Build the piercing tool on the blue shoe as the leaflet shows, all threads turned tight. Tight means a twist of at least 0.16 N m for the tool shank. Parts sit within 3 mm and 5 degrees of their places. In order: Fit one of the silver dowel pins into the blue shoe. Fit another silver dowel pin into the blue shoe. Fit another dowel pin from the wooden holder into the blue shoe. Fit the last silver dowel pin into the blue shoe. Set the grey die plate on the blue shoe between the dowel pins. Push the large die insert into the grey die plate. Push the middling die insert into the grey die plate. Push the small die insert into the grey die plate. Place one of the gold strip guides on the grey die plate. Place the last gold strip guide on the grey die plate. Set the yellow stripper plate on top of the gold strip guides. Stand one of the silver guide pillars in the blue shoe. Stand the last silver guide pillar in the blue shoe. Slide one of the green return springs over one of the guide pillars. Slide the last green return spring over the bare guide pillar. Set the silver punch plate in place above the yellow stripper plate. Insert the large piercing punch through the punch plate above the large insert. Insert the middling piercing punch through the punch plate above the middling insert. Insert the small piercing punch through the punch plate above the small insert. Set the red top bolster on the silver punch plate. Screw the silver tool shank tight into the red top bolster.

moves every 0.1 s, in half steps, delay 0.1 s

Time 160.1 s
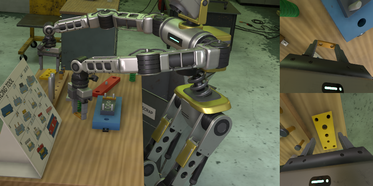C523 R398702786500600500401500513074e468631792 L454698656500600500565500424057e518627626

L542466517501462498500e515462476
L542476517500462500500
L542480517500462500500
L543480516500460500500
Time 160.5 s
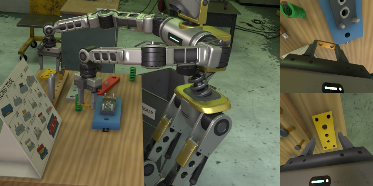C523 R398702786500600500401500513074e468630792 L462689659500600500582500443057e522619620

L543480516500460500500
L542478517500462500500
L540478516501462498500
L540480516501462498500
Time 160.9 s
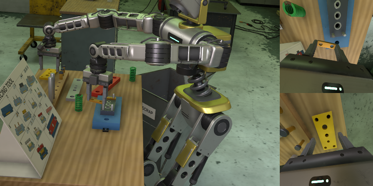C523 R398702786500600500401500513074e468631792 L471685662499600500595501469057e525614616

L540484516500462500500
L536490515500466500500
L526512511500476500500
L515532506501486498500
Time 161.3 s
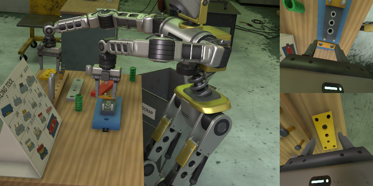C523 R398702786500600500401500513074e468630791 L480681666500600500600500495057e527611614

L506534502
L502520501
L500510500
hold
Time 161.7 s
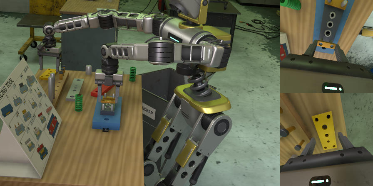C523 R398702786500600500401500513074e468630792 L482687667500600500600500501057e527613614

hold
hold
hold
L498502499499500502500
L498504499
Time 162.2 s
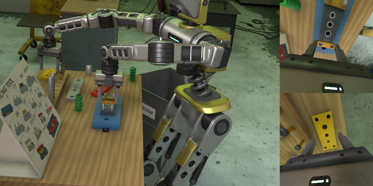C523 R398702786500600500401500513074e468630792 L482688667500600500600500501057e527614614

L500508500
L500510500
L500512500
L500512500
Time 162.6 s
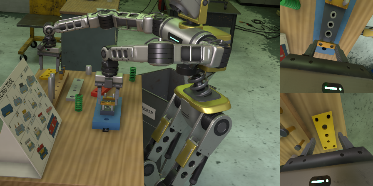C523 R398702786500600500401500513074e468630792 L481689666500600500600500501057e527614614

L500512500
L500510500
L500510500
L500510500
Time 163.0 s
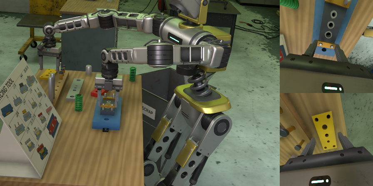C523 R398702786500600500401500513074e468630792 L481692666500600500600500501057e527616614

L500510500
L500510500
L500512500
L500512500
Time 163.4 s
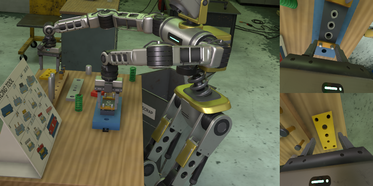C523 R398702786500600500401500513074e468630792 L481694666500600500600500501057e526617614

L500508500
L500504500
hold
hold
L500500500
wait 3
R498508499 L500500500500500500511
R497518498498500499500 L500498500
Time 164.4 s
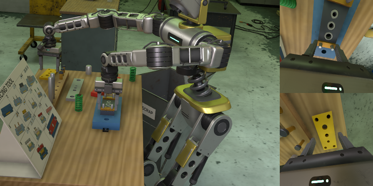C523 R398702786500600500401500513074e468631792 L481695666500600500600500501057e526618614

R497526498 L498490499
R498524499 L500478497
R500518500 L508454489
R498510499 L517436476
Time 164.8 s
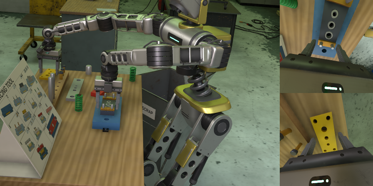C523 R398707786501600500401501513074e467633789 L481693666500600500600500501068e526617614

L531440449
R500502500500500500473 L547458428
L556472415
R500498500 L557478413
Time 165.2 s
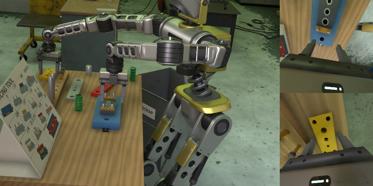C523 R398708786500600500401501513063e467634788 L488681656499600500600501501068e536610605

R500488500 L555482412e586492448
R500472500 L555482412e591492454
R500440500 L557480413
R505416493 L558480411
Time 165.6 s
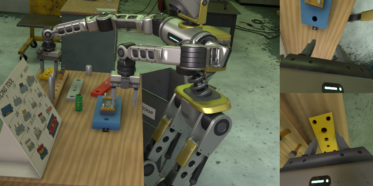C523 R398706786501600500401501513058e467633789 L499677638499600500600501501068e555609593

R520408475 L558480411
R538422451500498500500 L557482413
R554450431500496500500 L551492421
R564476420500496500500 L542504434
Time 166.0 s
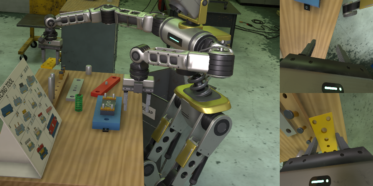C523 R402690781500600500401500512058e471625797 L512673619499600500600501501068e576612587

R567488415 L525516459
R567490413500496500500 L510522483e513502499
R567490413 L503516495
R567488413498496499500e502492501 L500506500
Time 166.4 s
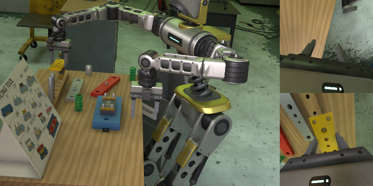C523 R415687764500600501400500510058e475623803 L518675610500600500600500501068e586615586

R569488414497496500500e494488491
R567488413
R569490414500496500500
R566488414
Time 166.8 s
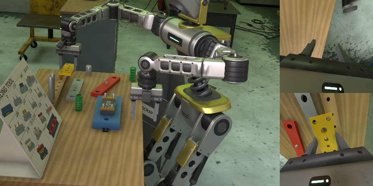C523 R430685746500600500400500508058e474621802 L518676610500600500600500501068e586614586

R567490415501496498500
R567490415498496499500
R569490414498496499500e474488450
R567488415500496500500e472484439
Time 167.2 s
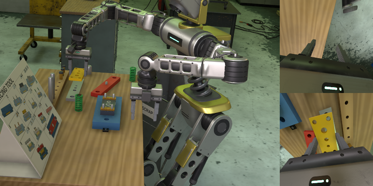C523 R444684728500600500400500505058e470620794 L517676610500600500600500501068e586614586

R566488414500496500500e473488434
R567490415e477488429
R567490415500496500500
R567488415500496500500
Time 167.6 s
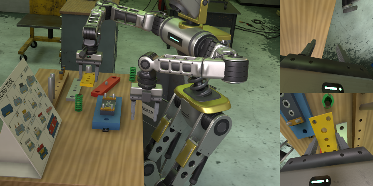C523 R458683709500600500400500503058e464617781 L518676610500600500600500501068e585614586

R567486415
R566490417498496499500
R562494419
R555500429500496500500
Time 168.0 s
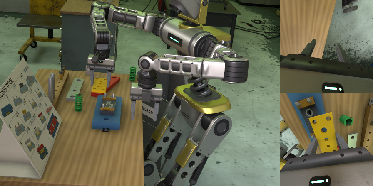C523 R473681691500600500400500500058e461616762 L517676610500600500600500501068e586614586

R539516452
R520530475
R505528493
R500514500
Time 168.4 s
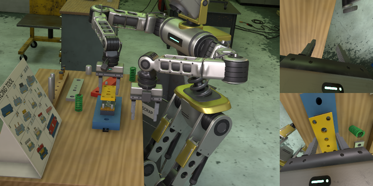C523 R481685680500600500400500498058e462618749 L518676609500600500600500501068e586614586

R500504500
hold
hold
hold
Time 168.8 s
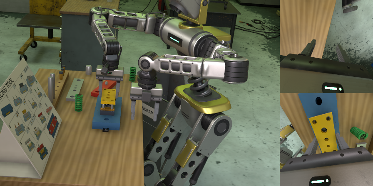C523 R481687680500600500400500498058e461619748 L518676610500600500600500501068e586614586

hold
R500498503
R500502503
R502504501
R502504501
R502506501
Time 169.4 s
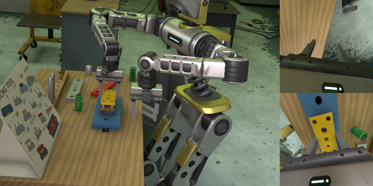C523 R481689681500600500400500498058e461620749 L518676610500600500600500501068e586614586

R502506501e500496500
R500506500500500500500
R500506500
R500506500
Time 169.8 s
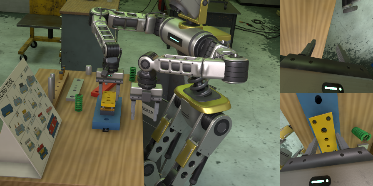C523 R482691681500600500400500499058e461620748 L518676609500600500600500501068e586614586

R500506500
R500504500
R500504500
R500504500
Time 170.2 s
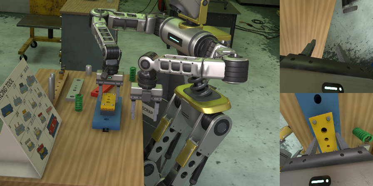C523 R481693681500600500400500499058e461621748 L518676610500600500600500501068e586614586

hold
hold
R500496500
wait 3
R500500500500500500510
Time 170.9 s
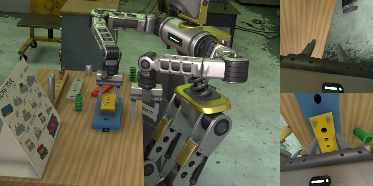C523 R481693681500600500400500499058e461621748 L518676610500600500600500501068e586614586

hold
hold
hold
R500498500
R502488501
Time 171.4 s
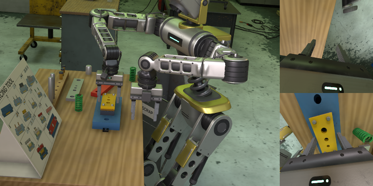C523 R481693681500600500400500499068e461621748 L518676610500600500600500501068e586614586

R496470502
R487448505
R469438510
R444448517
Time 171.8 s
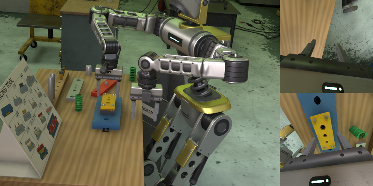C523 R480685681500600500400500499068e461618750 L518676610500600500600500501068e586614586

R422460523
R410466527 L500500500
R404468528
R404470528
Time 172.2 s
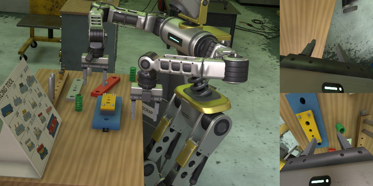C523 R463676686500600500400500499068e461615757 L518676610500600500600500501068e586614586

R404468528502500501468
R406468529
R406468529499500502500
R406470529
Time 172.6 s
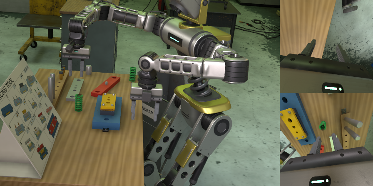C523 R443670692500600500400500499036e461614762 L518676609500600500600500501068e586614586

R407472527
R412476524
R426488521
R452510515
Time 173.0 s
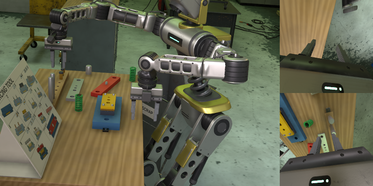C523 R423664698500600499400500499036e461613760 L518676609500600500600500501068e586614586

R475526507
R492524501
R498512499
R500506500
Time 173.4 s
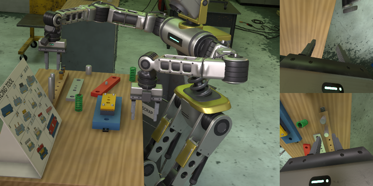C523 R419668699500600500400500498036e461615758 L518676610500600500600500501068e586614586

hold
R500502500
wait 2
R500510500
R500522500501500498500
